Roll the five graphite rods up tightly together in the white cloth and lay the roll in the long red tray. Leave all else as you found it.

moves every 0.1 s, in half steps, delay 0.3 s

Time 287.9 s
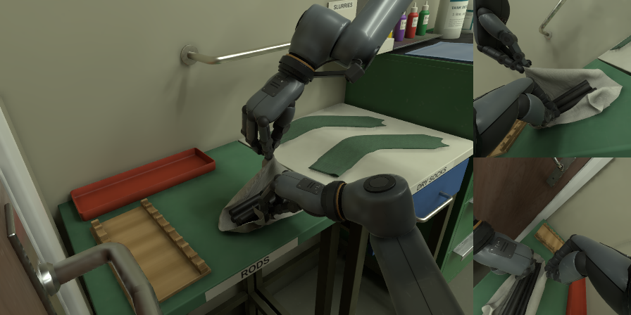C529 R510570382491599512418499442000t515543623i524551625m506548625r487548621e604480428 L512600379454583533567556452000t513452622i523457622m506445627r487452621e544577262

R501500498
hold
hold
hold
hold
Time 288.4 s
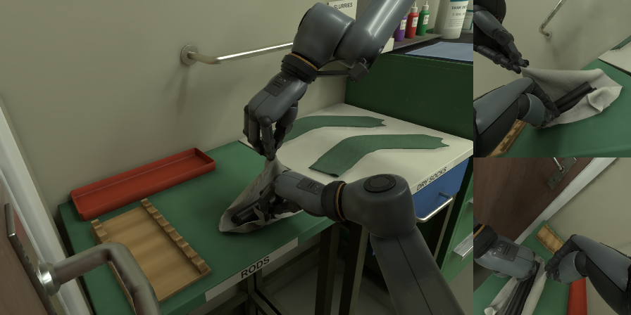C529 R510569380490599512419499442000t515543623i524551625m506548625r487548621e604481429 L512600379454582533567557452000t513452622i523457622m506445627r487452621e544577262

hold
hold
hold
hold
hold
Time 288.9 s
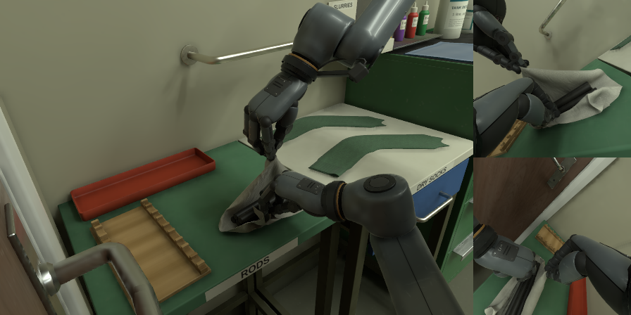C529 R510569380491599512419499442000t515543623i524551625m506548625r487548621e604481429 L512600379454583533567557452000t513452622i523457622m506445627r487452621e544577262

hold
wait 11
R492496509e496490495
R483494520e492482490
R477494526e488480485
R476496528e486480484 L500498500
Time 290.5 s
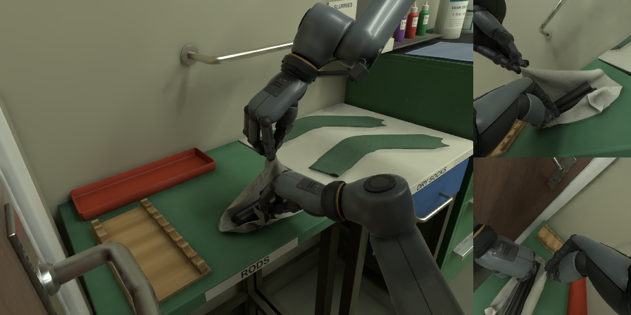C529 R510569381491599512418499442000t515543623i524550625m506548625r487548621e604480428 L512600379454582533567557452000t513452622i523457622m506445627r487452621e544577262

R474496527e485486486 L502492497
R474498527e484490488 L503484495
R477500526e486496492 L501474494e491496495
R480500525e489502495 L498466496502502501500e490494494
R482504522 L496462500502506504500
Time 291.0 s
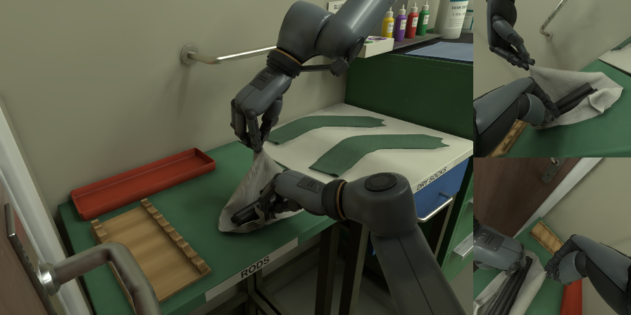C529 R504568387491599512418499442000t515543623i524550625m506548625r487548621e601476425 L512599379454583533567557452000t513452622i523457622m506445627r487452621e544577262

R484504518 L492464502502508504500
R491502511 L485470509502510504500
L479478515502510504500
R500500500 L477490519502510504500
L479502520503510502500
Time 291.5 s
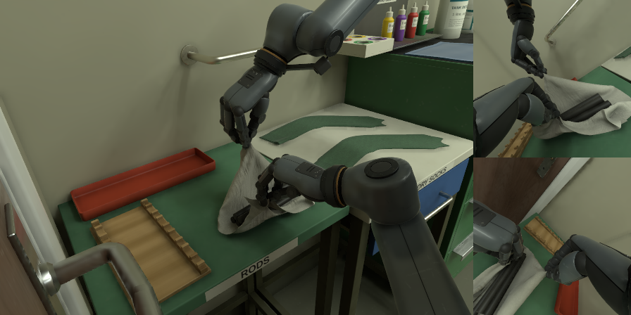C529 R499569393490599512418499442000t515543623i524550625m506548625r487548621e598478424 L511590378454581537563559450000t513452622i523457622m506445627r487452621e542576260

L481510519503508502500
L485514517
L487516513
L491516511
L496510507
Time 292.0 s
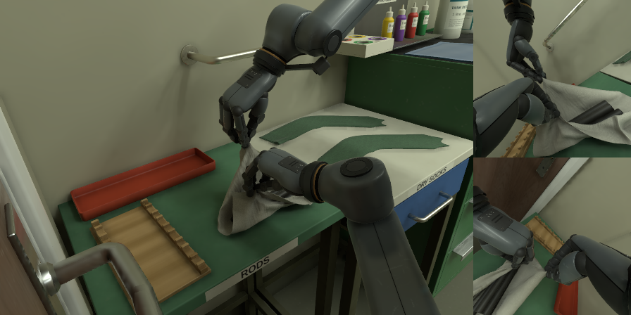C529 R499569393490599512418499442000t515543623i524550625m506548625r487548621e598478424 L505589384455579542558561446000t513452622i523457622m506445627r487452621e536574261

L499504502
hold
hold
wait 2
R495502504 L500502500
R492504509 L499506502502500501500
